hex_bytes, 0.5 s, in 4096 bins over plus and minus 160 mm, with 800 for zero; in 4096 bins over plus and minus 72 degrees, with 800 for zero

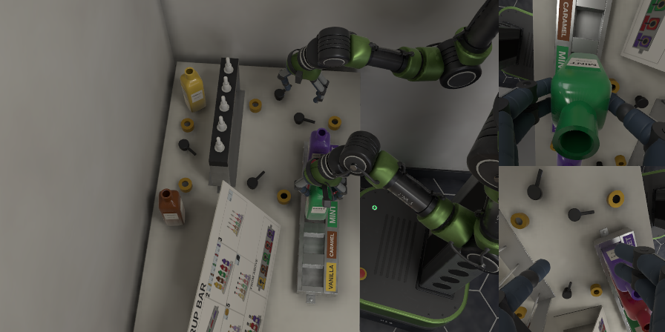R 123 1325 825, 4 100 -1, 93 -4 -36, 68, tips 0 -43 146, 12 42 147, -12 42 147. L 156 1341 537, 3 100 -1, -100 3 4, 49, tips 0 31 145, 12 -34 146, -12 -34 146. Base. Camera 1548, -1 91 41, 100 1 0

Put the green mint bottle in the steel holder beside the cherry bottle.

8008008008008008007638008008008008008008008008007ED7FE88A800801814BB0800800800800800800800800800800800800
